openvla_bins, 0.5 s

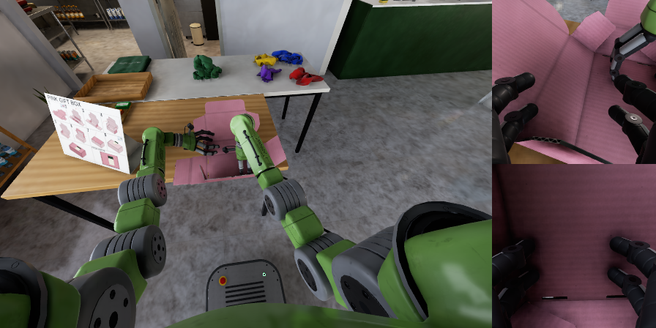R -11 4 812, 0 59 81, -15 -80 58, 75, tips 18 -46 146, 18 44 147, -18 45 147, -18 -47 146. L -163 -104 816, 86 1 52, 36 71 -61, 80, tips 19 48 147, 18 -48 146, -18 -48 147, -18 47 146. Base. Camera 1472, 0 -60 -80

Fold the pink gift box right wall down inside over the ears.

128 130 131 128 128 128 164 128 128 128 128 130 127 128 129 128 128 129 128 130 137 124 128 130 127 205 128 138 128 128 117 128 128 118 128 128 139 128 128 128 128
